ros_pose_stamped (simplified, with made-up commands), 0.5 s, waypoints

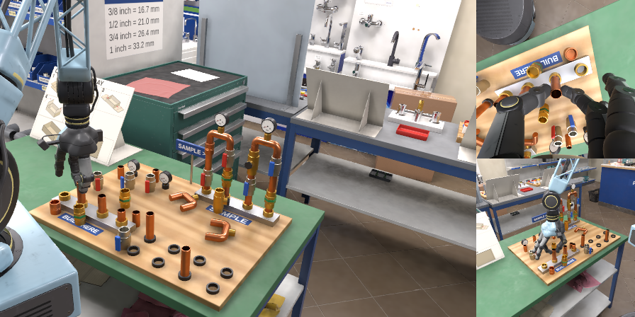R 431 458 115, -1 2 -100, 10 99 2, 14, tips 0 -19 175, 30 95 176, 0 18 178, -30 102 174. Base. Camera -1 -558 718, 65 63 -42, 72 -69 9
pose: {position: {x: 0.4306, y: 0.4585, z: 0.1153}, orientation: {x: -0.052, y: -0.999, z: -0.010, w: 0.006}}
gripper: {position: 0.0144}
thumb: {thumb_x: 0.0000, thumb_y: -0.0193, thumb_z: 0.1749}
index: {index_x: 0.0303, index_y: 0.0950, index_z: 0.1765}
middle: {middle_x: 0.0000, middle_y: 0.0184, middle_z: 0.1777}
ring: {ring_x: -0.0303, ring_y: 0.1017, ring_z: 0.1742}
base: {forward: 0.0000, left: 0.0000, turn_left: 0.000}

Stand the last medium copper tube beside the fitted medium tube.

pose: {position: {x: 0.4306, y: 0.4585, z: 0.1033}, orientation: {x: -0.052, y: -0.999, z: -0.008, w: 0.004}}
gripper: {position: 0.0001}
thumb: {thumb_x: 0.0000, thumb_y: 0.0072, thumb_z: 0.1619}
index: {index_x: 0.0303, index_y: 0.0949, index_z: 0.1766}
middle: {middle_x: 0.0000, middle_y: -0.0236, middle_z: 0.1537}
ring: {ring_x: -0.0303, ring_y: 0.1082, ring_z: 0.1694}
base: {forward: 0.0002, left: 0.0000, turn_left: 0.000}
